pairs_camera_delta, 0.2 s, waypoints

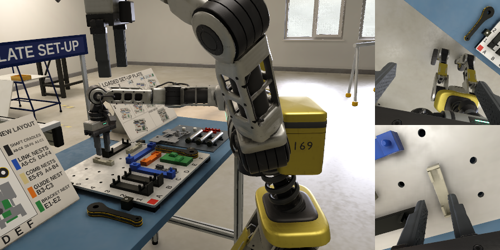R -309 92 1250, 4 95 32, -54 28 -79, 30. L -139 -113 646, 4 95 31, 6 -32 95, 110. Base. Camera 1403, -4 -95 -31

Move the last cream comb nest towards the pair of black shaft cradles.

R: position x=-1 y=+10 z=-5 rotation rx=-0.2 ry=-5.2 rz=-1.7
